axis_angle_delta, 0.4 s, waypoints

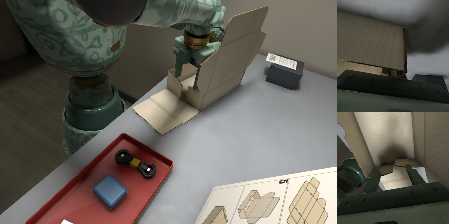R 438 -61 904, -2 2 -100, 90 -44 -3, 68. L 535 146 845, 45 -21 -87, 43 90 1, 9. Base. Camera 531 -589 1263, -18 70 -69, 93 35 10

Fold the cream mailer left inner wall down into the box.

right position: 0.0 -0.2 -1.5; rotation: -0.31 0.89 -0.34 1.0; gripper: 7.0
left position: 0.3 0.2 -1.7; rotation: -0.34 -0.63 -0.70 0.7; gripper: 0.6
base: 0.0 0.0 0.0
